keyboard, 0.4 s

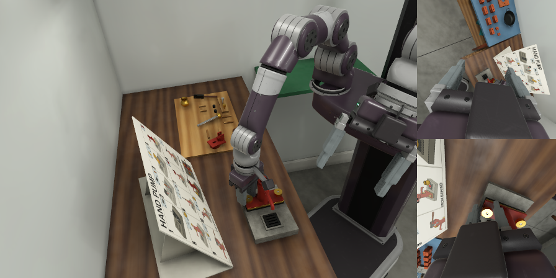R 52 752 595, 0 100 0, 71 0 71, 33. L 210 412 363, -43 86 -28, -86 -30 41, 94. Base. Camera 815, -5 66 75, 100 8 0

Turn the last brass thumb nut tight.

R> s1 q4 z6
